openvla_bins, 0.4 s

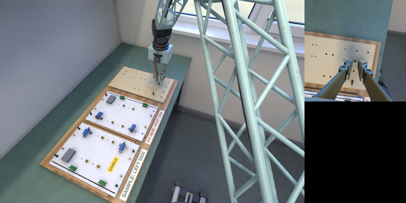R 46 -150 984, 0 63 78, 93 29 -24, 22. Camera 750, 0 -63 -78

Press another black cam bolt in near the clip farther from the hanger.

128 139 142 128 128 128 32
